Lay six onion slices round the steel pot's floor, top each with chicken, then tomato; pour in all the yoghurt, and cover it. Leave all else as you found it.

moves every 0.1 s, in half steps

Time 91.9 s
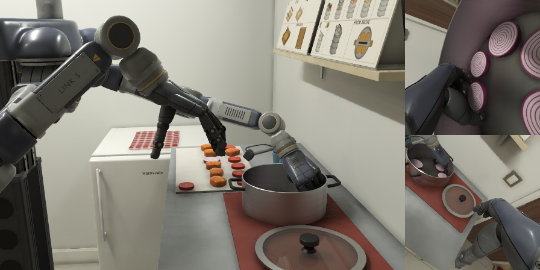C514 R494552432500600500597500522096t515488623i521606624m504606625r487607622l472604602e418545387 L573613508542591507485500599045t515494625i515412626m506457573r490460564l479461559e486554573

Lm500500501r500500502l500500501
L496494501
L495472503r500500501
L493444502
L487418503e508462531
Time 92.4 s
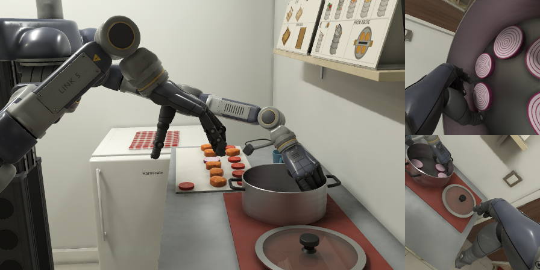C514 R494552432500600500597500522096t515488623i521606624m504606625r487607622l472604602e418545387 L572607508542591507485500599045t515494625i515412626m506457574r490460566l479461559e487552576

L478402505t500503500i500497500e509454537
L470398511500498500500e503456544
L463406522500496500500e500456549
L451440547499488502500
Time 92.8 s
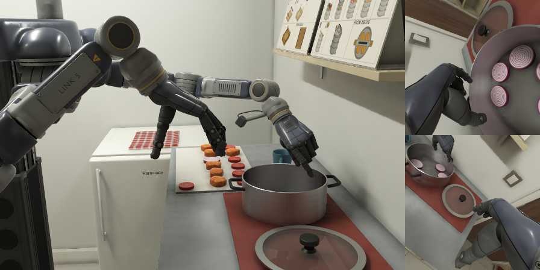C514 R494552432500600500597500522096t515488623i521606624m504606625r487607622l472604602e418545387 L568589510542590507484500599049t515497625i515410626m506457574r490460566l479461559e487542586

L440476571499482502500
L435498584500478500500
L434504586500478500500
L434506586499478502500e442508580
